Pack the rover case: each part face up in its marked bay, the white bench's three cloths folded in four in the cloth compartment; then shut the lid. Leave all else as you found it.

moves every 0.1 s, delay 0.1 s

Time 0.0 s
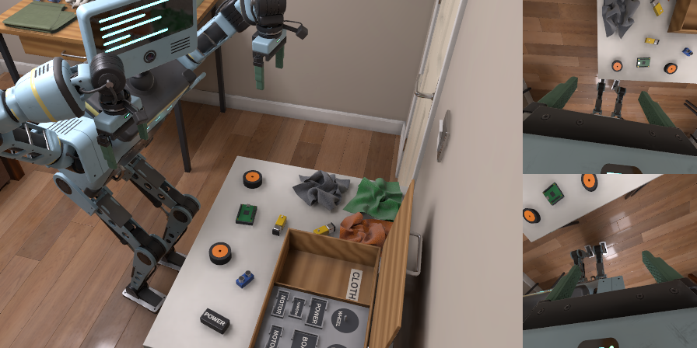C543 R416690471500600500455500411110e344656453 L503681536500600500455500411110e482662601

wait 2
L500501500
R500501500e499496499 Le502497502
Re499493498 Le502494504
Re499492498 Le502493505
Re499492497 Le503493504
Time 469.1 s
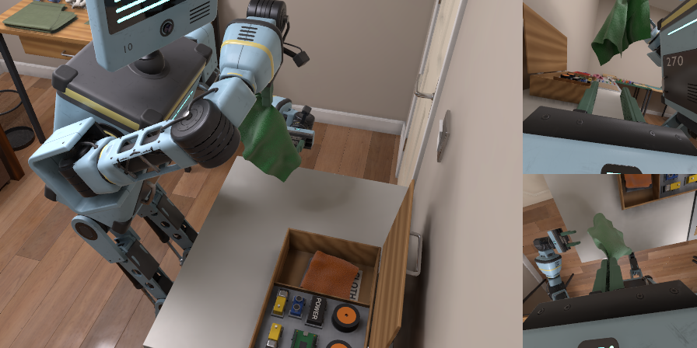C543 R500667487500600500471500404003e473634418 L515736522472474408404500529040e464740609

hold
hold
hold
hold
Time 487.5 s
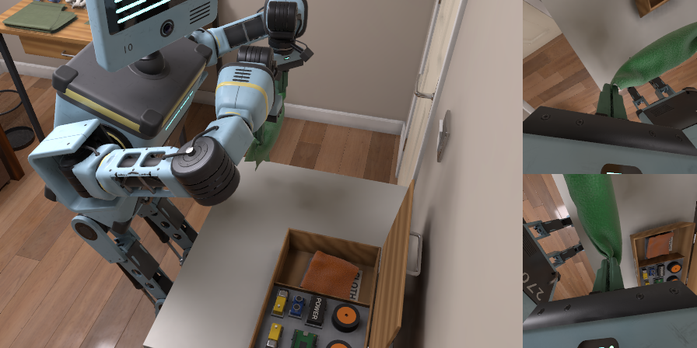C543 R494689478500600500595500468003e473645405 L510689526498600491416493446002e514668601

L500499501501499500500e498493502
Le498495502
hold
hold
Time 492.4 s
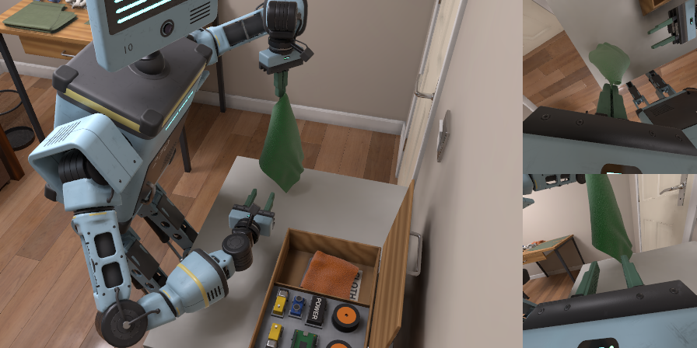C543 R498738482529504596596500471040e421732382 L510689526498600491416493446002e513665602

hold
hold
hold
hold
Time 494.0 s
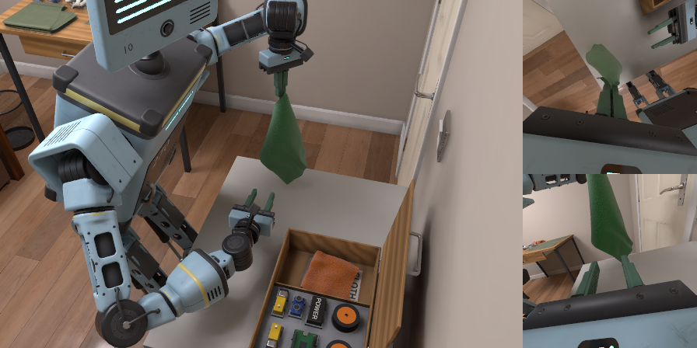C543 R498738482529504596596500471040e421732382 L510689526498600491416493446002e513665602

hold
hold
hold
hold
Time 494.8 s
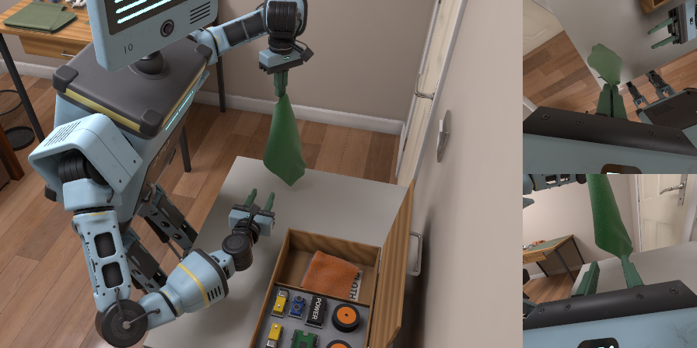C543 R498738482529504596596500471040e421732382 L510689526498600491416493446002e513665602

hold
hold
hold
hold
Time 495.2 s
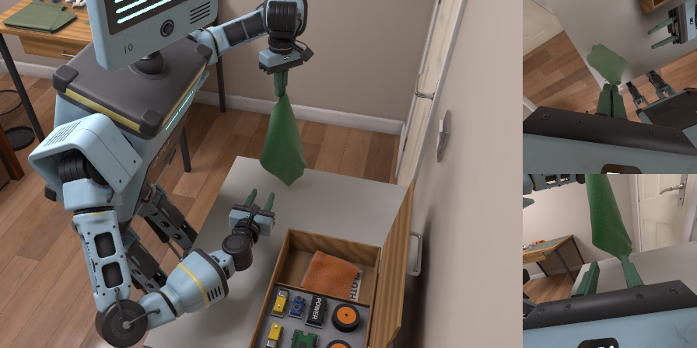C543 R498738482529504596596500471040e421732382 L510689526498600491416493446002e513665602

hold
hold
hold
hold
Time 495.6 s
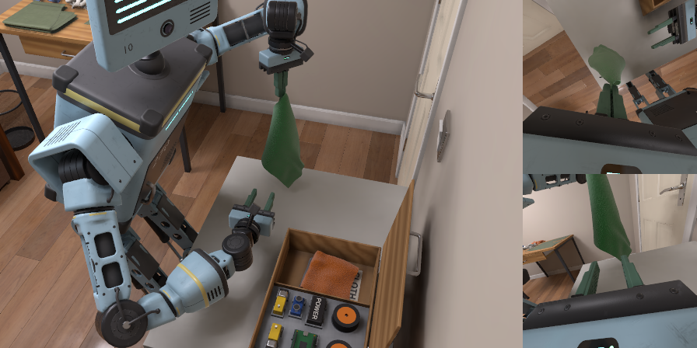C543 R498738482529504596596500471040e421732382 L510689526498600491416493446002e513665602

hold
hold
hold
hold
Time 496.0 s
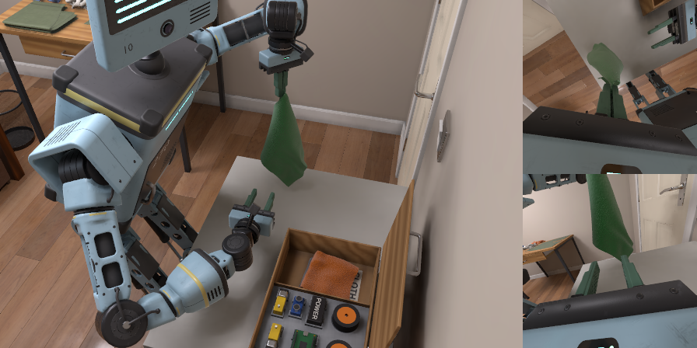C543 R498738482529504596596500471040e421732382 L510689526498600491416493446002e513665602

hold
hold
hold
hold
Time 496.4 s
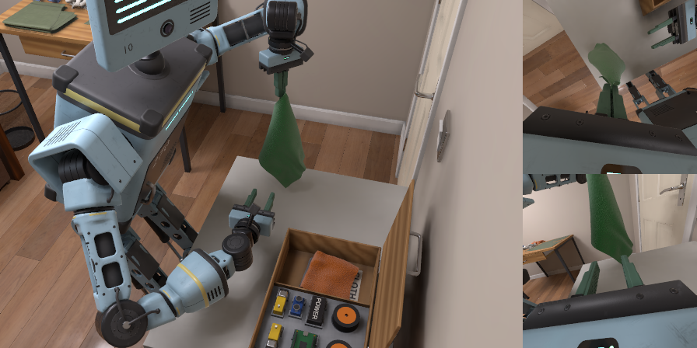C543 R498738482529504596596500471040e421732382 L510689526498600491416493446002e513665602

hold
hold
hold
hold
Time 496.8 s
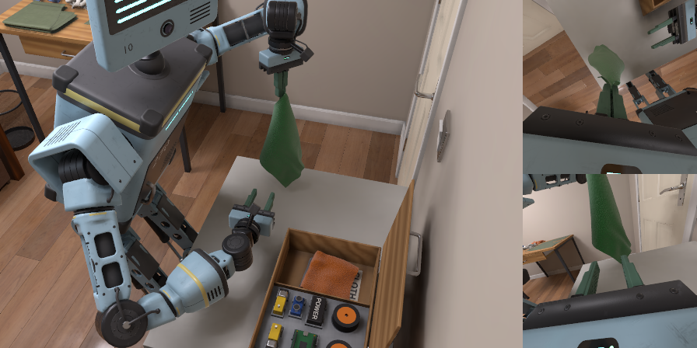C543 R498738482529504596596500471040e421732382 L510689526498600491416493446002e513665602

hold
hold
hold
hold
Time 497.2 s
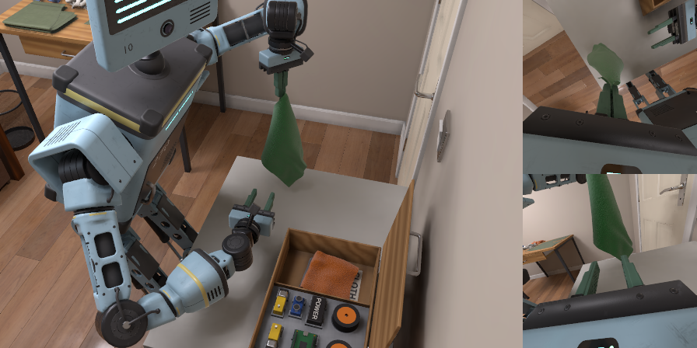C543 R498738482529504596596500471040e421732382 L510689526498600491416493446002e513665602

hold
hold
hold
hold
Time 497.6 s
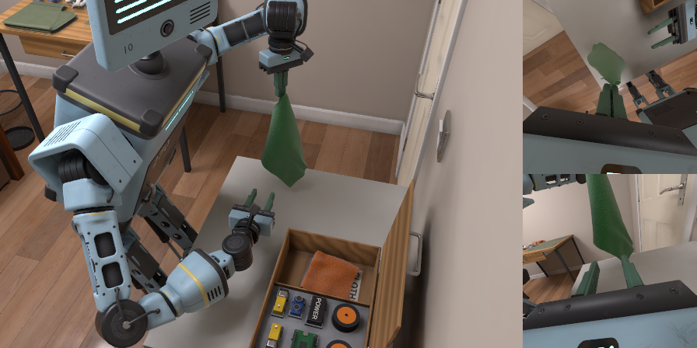C543 R498738482529504596596500471040e421732382 L510689526498600491416493446002e513665602

hold
hold
hold
hold
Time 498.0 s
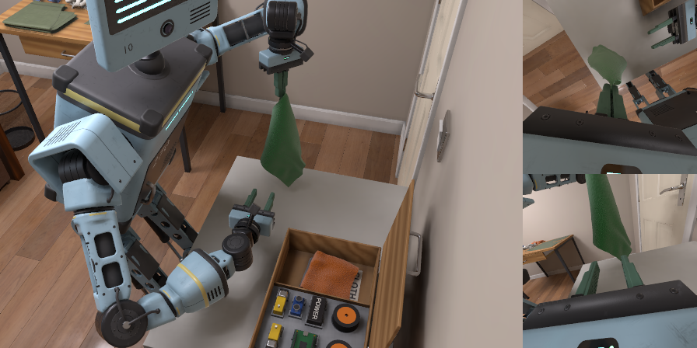C543 R498738482529504596596500471040e421732382 L510689526498600491416493446002e513665602

hold
hold
hold
hold
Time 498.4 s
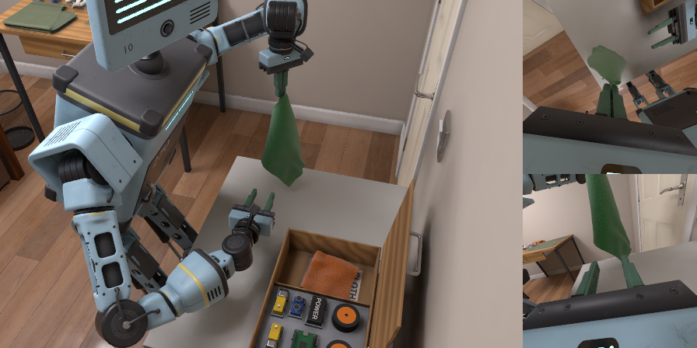C543 R498738482529504596596500471040e421732382 L510689526498600491416493446002e513665602

hold
hold
hold
hold
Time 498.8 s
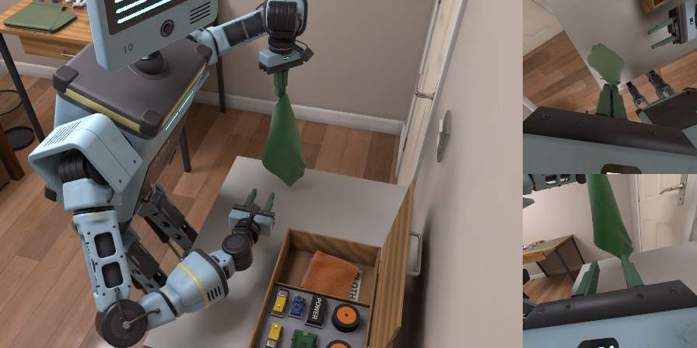C543 R498738482529504596596500471040e421732382 L510689526498600491416493446002e513665602

hold
hold
R500500501500500500494 L500500500500502500500
L500499500500504499500e498495503
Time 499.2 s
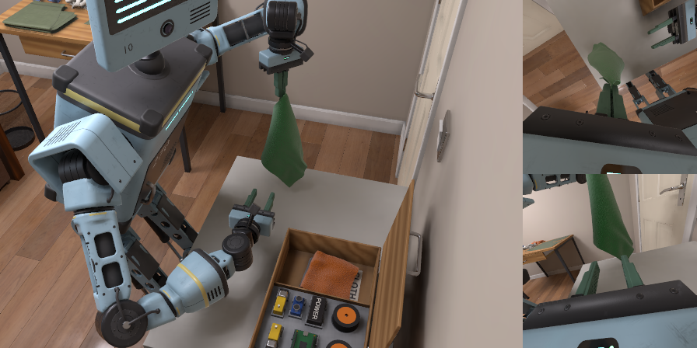C543 R498738482529504596596500471040e421732382 L510689526498600491416493446002e513665602

R501500502 L500499500500508499500e497491502
R501500502 L499500500500511499500e496490504
R501501503 L499500500500514499500e496491505
R501501503 L499500500500517499500
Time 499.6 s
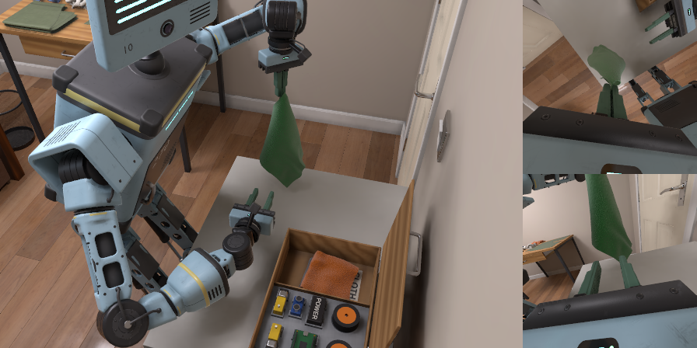C543 R498738483529504596596500471034e422733382 L510689526498600492409494458002e511661603

R501501503 L499500500500518498500
R502500503 L499500500500519498500
R502500504 L499500500500519498500
R502500504 L499500500500518499500e500500501
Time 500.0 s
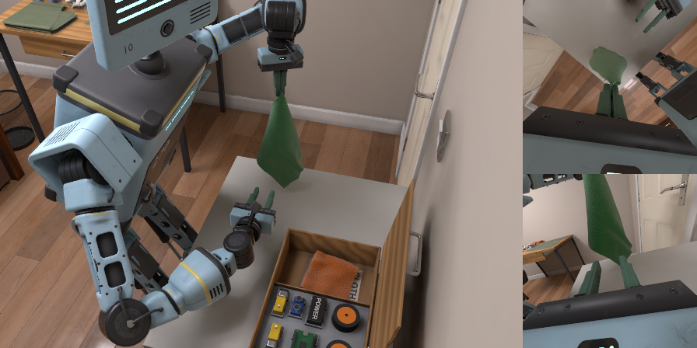C543 R499738485529504596596500471034e423733383 L509689527498600492401496485002e512662602

R502500503500500499500 L499499500500518499500e497492503
R502500503 L499499500500518498500
R501501503 L499500500500518498500
R501500504 L499500500500519499500
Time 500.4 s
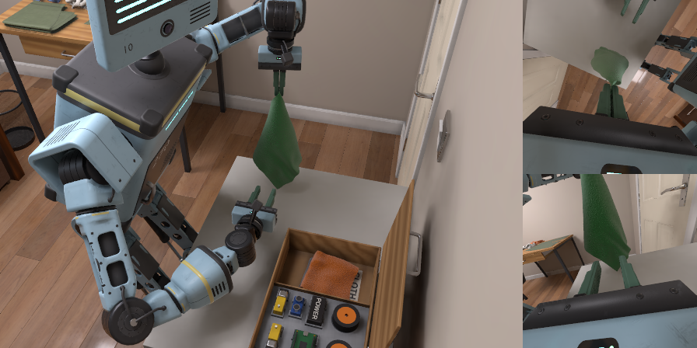C543 R500738486529504596596500471034e424734384 L509688527498600493401499513002e511661603

R502500504 L499500500500519499500e500500501
R502500504 L499500500500518498500
R501501503 L499500500500518498500
R501501503e505499500 L499500500500518499500e498495502
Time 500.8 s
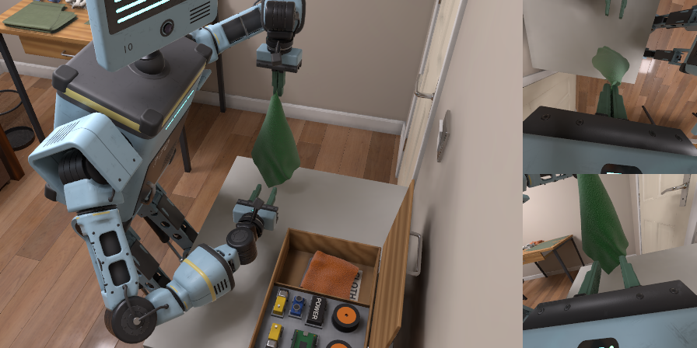C543 R500738488529503596596500471034e425734385 L508688527498600493407501537002e512661602

R502500503 L499500500500518499500
R502500503 L499499500499518498500
R502501504 L499500500500518498500
R502501504 L499500500500518498500
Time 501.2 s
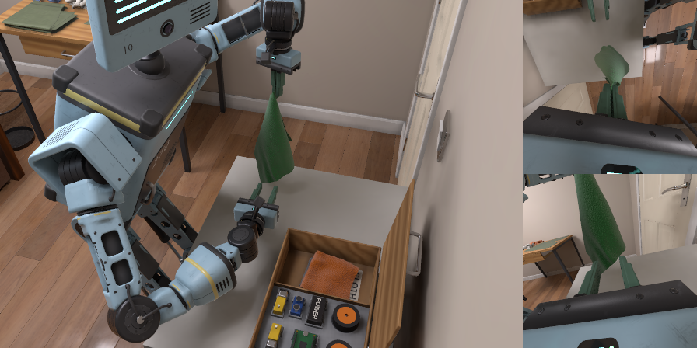C543 R501738489529504596596500471034e427734386 L508688527498600493424503564002e512661602

R501500503 L499500500500519499500e500500501
R501500503 L499500500500519499500
R501500504 L499499500500518499500e498494502
R502500505 L499499500500518499500
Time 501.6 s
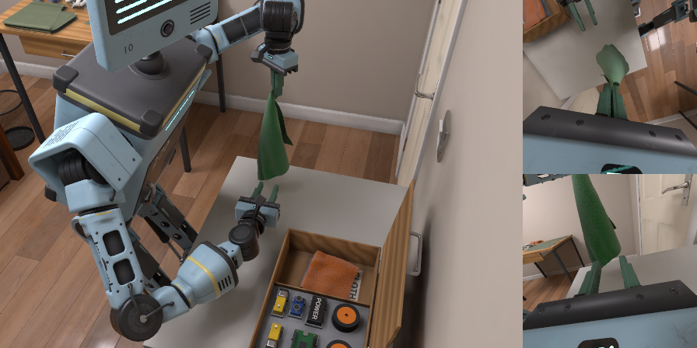C543 R502739491529504596596500471034e428734386 L507688527498600493442504581002e512661602

R502500504 L499500500500518498500e499498502
R502500504 L499500500500518498500
R502500504 L499500500500518499500
R501501504 L499500500500519499500
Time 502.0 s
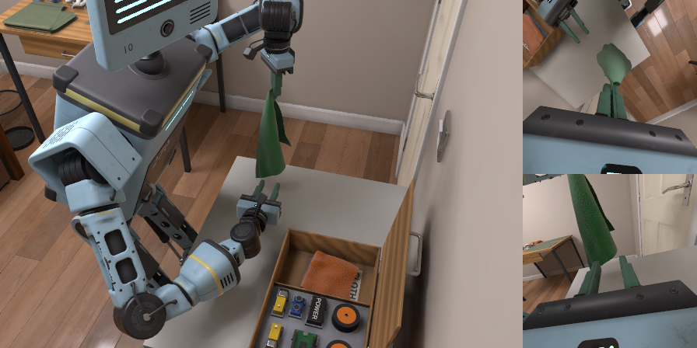C543 R503739493529504596596500471034e430735388 L507688527498600494470505595002e511660602

R501500504 L500500500500519499500
R502500504 L499500500500518499500e499497501
R502501504 L499500500500518499500e496490504
R502501504 L499499500500518498500
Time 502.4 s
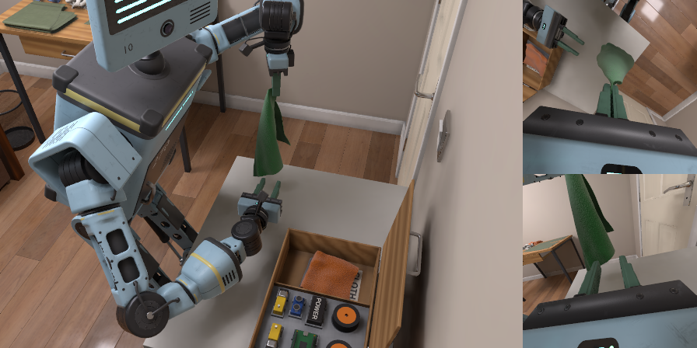C543 R503739494529504596596500471034e431735388 L507688527498600494495506600002e512660602

R502500503 L499500500500518499500
R502500503 L499501500500519499500
R502500504 L500500500500519499500
R501500505 L499500500500518499500
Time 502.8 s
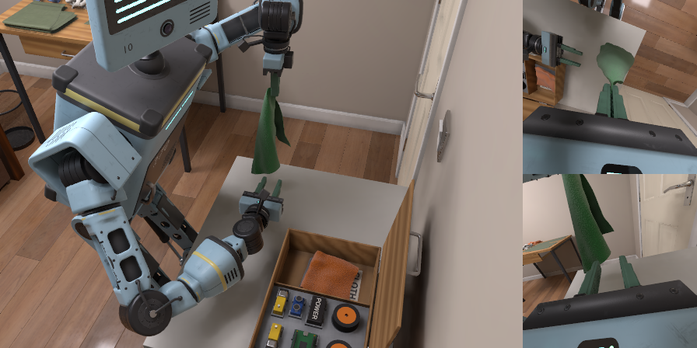C543 R504739496529504596596500471034e433736390 L506688527498600495527506596002e512660602

R501500504 L499499500500518499500e498494502
R502500504 L499499500500518498500
R502500504 L499499500500518498500e499497502
R502501504 L499501500500518499500
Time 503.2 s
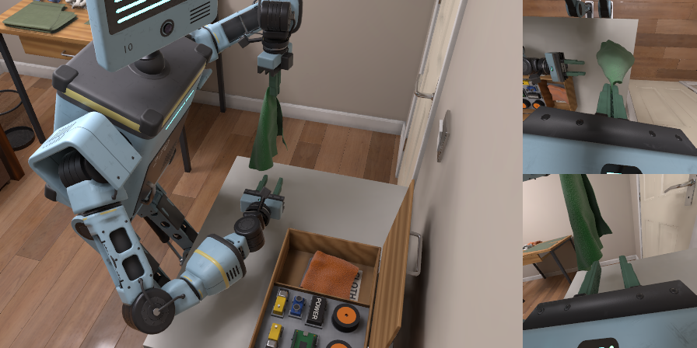C543 R505739498529504596596500471034e434736391 L506688527499600495553505585002e511659602

R501500503 L500500500500515499500
R501500503 L500500500500512499500
L499500500500509500500
L499500500500506500500
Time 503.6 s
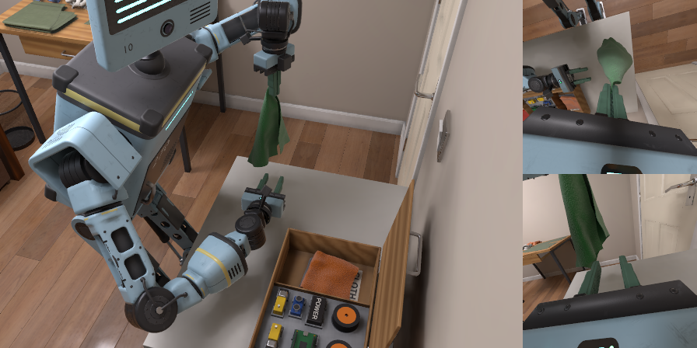C543 R506739499529504596596500471034e435736392 L506688527499600495570504571002e512660601

hold
R500500500
hold
hold
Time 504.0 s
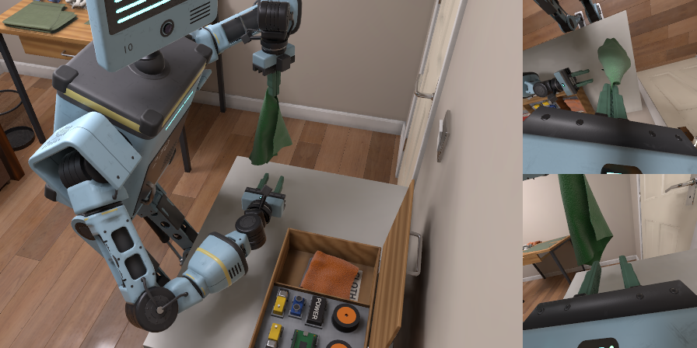C543 R506739499529504596596500471034e435736392 L505688527499600495573504569002e512660601

hold
hold
hold
hold
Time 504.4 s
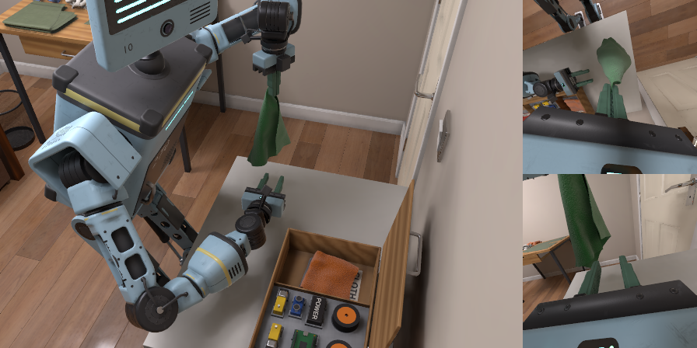C543 R506739499529504596596500471034e435736392 L505688527499600495573504569002e512660601

hold
hold
hold
hold
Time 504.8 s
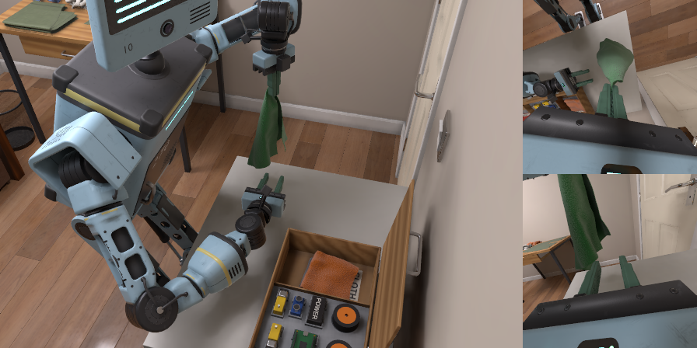C543 R506739499529504596596500471034e435736392 L505688527499600495572504569002e512660601

hold
hold
hold
hold
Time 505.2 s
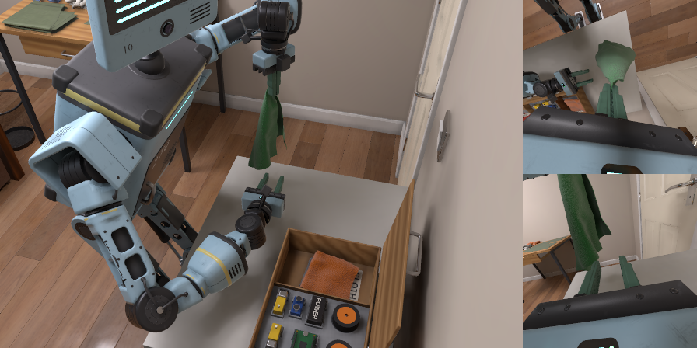C543 R506739500529504596596500471034e435736392 L505688527499600495572504569002e512660601

hold
hold
hold
hold
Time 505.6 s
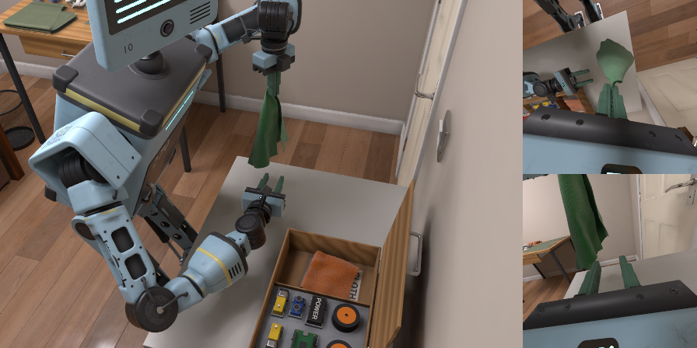C543 R506739499529504596596500471034e435736392 L505688527499600495572504569002e512660601

hold
hold
hold
hold
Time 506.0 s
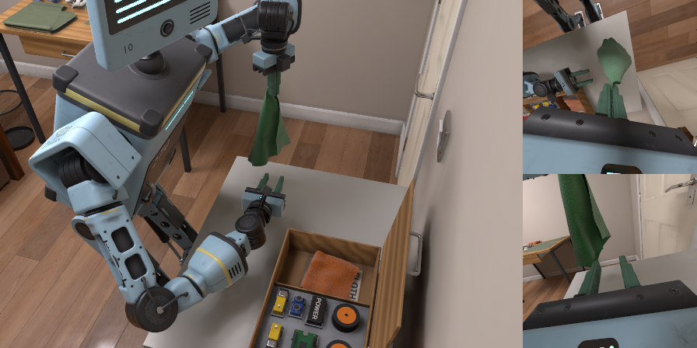C543 R506739499529504596596500471034e435736392 L505688527499600495572504569002e512660601

hold
hold
hold
hold
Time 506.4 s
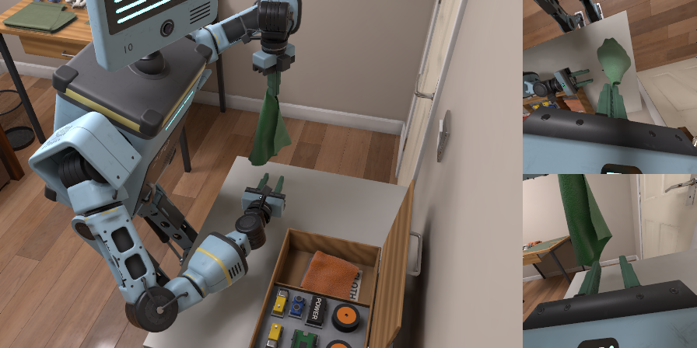C543 R506739499529504596596500471034e435736392 L505688527499600495572504569002e512660601

hold
hold
hold
hold
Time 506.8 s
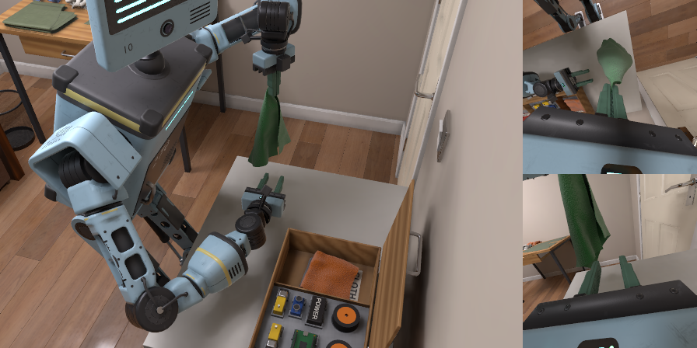C543 R506739499529504596596500471034e435736392 L505688527499600495572504569002e512660601

hold
hold
hold
hold
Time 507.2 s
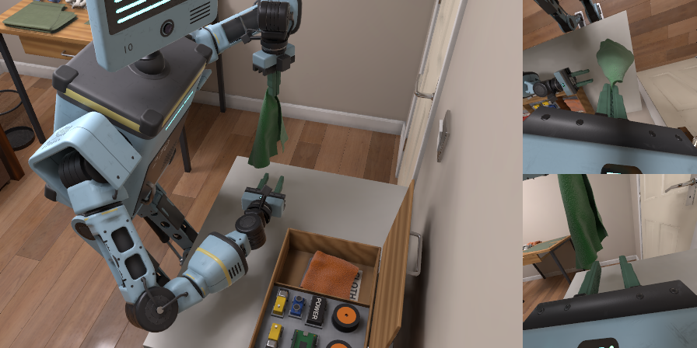C543 R506739499529504596596500471034e435736392 L505688527499600495572504569002e512660601

hold
hold
hold
hold
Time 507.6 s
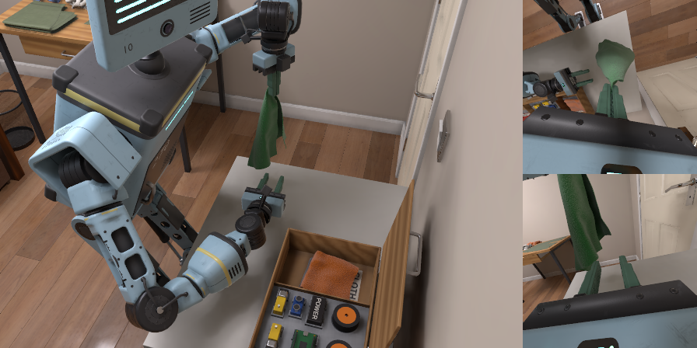C543 R506739499529504596596500471034e435736392 L505688527499600495572504569002e512660601

Re503498499
Re506493496
Re508490494
Re509489494
